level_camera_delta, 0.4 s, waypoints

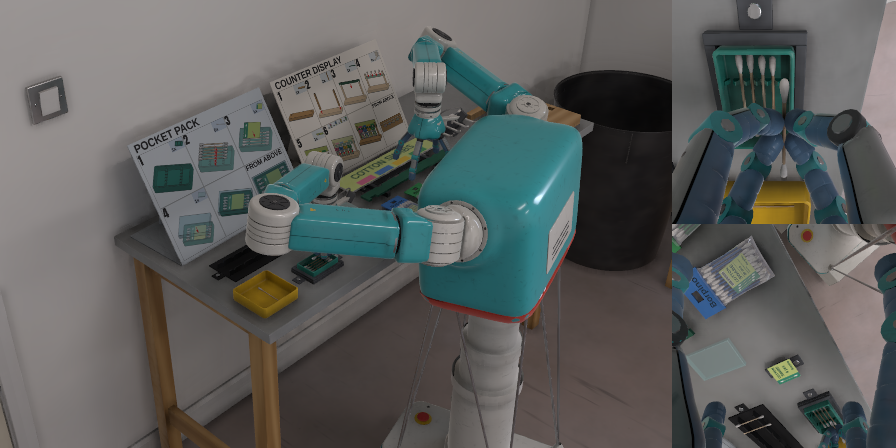R 210 1010 1839, 0 100 0, -46 0 -89, 126, tips 0 -73 123, 72 0 123, 0 72 123, -72 0 123. L -25 1141 1659, 0 100 1, 100 0 4, 6, tips 0 10 123, 9 0 122, 0 -10 123, -10 0 123. Base. Camera 2000, 0 54 84, 100 0 0

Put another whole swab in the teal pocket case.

R500500501500500500500 L501512501500500500498t500499500i498500499m500501500r501500500 B500500500
